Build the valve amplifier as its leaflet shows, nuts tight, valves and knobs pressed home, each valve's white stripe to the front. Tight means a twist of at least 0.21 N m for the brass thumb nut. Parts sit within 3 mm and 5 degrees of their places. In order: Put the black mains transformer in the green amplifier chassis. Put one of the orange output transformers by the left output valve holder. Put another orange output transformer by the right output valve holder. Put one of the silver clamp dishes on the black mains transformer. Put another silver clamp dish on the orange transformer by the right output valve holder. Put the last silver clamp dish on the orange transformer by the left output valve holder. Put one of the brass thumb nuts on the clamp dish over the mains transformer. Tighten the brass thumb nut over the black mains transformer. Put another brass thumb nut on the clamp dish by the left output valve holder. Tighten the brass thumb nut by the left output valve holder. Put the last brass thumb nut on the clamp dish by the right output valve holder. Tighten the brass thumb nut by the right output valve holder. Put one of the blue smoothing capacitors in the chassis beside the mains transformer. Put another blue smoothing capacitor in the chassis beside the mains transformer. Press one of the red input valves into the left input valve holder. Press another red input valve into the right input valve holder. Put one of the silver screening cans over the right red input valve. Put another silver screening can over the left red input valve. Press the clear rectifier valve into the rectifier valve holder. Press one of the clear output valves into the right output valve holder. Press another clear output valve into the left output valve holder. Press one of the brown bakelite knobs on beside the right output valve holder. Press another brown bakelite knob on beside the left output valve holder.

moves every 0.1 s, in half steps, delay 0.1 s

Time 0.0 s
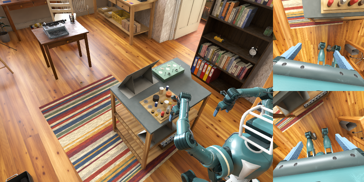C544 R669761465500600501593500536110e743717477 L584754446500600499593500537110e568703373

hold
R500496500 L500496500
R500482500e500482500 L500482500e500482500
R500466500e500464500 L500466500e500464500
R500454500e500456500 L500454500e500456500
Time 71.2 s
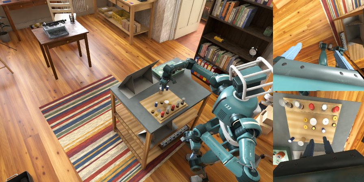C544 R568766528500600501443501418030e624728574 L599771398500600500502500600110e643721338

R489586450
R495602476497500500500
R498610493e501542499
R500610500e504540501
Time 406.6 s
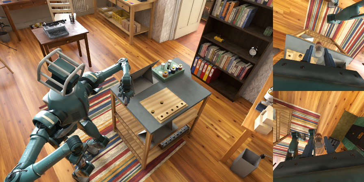C544 R420762373500600501462501407036e357728338 L486762491499600500432500573036e482726564

B435534430
B434534430
R501500501499500501500 B434534430
B433535429
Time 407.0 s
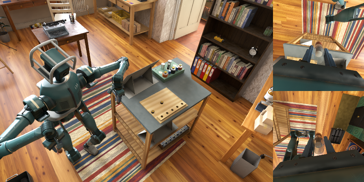C544 R381762395500600500443500417036e312728374 L471762496499600500449500586036e482726568

B433535428
B433535428
B433535428
B433535429
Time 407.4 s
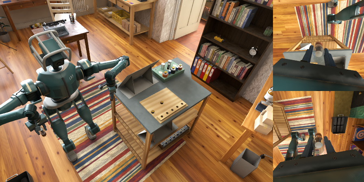C544 R348762426500600500427500432036e276728420 L457762505499600500469500595036e484726573

B433534429
B434534430
B435534431
B436533432
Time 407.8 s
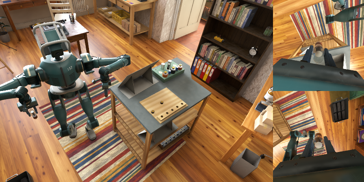C544 R325762458500600500415500447036e256728459 L447762515499600500487500599036e486726576

B437532433
B439531434
B440531436
B442530438
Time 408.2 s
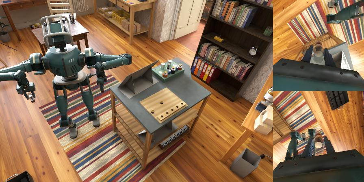C544 R307762496500600500406500465036e240728511 L438762527499600500508500600036e489726579

B443529440
B445527442
B447526444
B450525447
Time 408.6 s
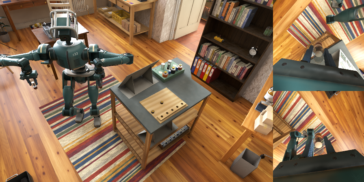C544 R298762537500600500401500485036e235728572 L432762541499600500528500596036e493726582

B452524450
B455522452
B457521455
B460519458
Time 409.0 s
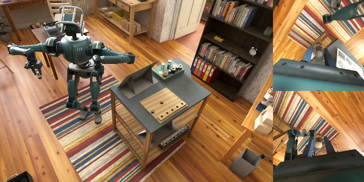C544 R296762567500600500400500499036e239728611 L430762552500600500541500591036e496726583

B463518461
B466516464
B469515467
B472513470
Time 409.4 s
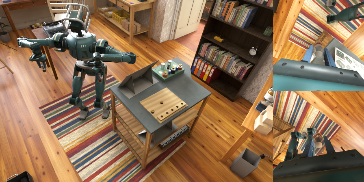C544 R298762588500600500400500509036e245728634 L429762559499600500550500586036e497726584

B475512474
B478510478
B482508482
B486506485
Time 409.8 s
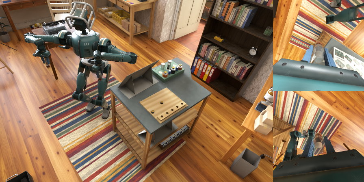C544 R300762605500600500402500517036e252728658 L429762565499600500557500582036e499726584

B489505488
B492503492
B496502496
hold
